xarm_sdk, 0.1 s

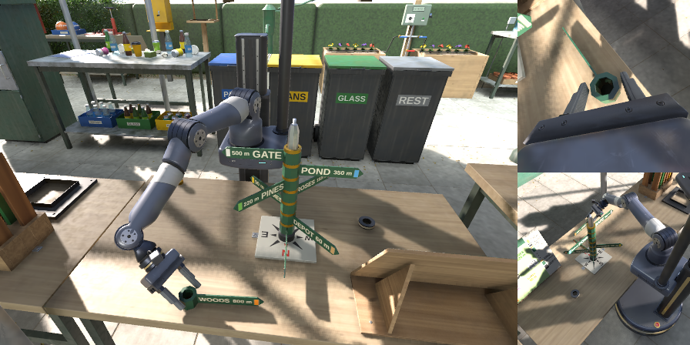R 727 -54 34, 24 73 -64, 95 -32 0, 61. Base. Camera 1167 200 729, -84 -11 -54, -13 99 0
arm.set_servo_cartesian([726.5, -53.7, 34.1, -179.6, -50.0, 71.3])
arm.set_gripper_position(475)
base.move(0.0, 0.0, 0.0)

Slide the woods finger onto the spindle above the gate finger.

arm.set_servo_cartesian([726.5, -54.4, 25.2, -179.8, -50.0, 71.3])
base.move(0.0, -0.1, 0.0)
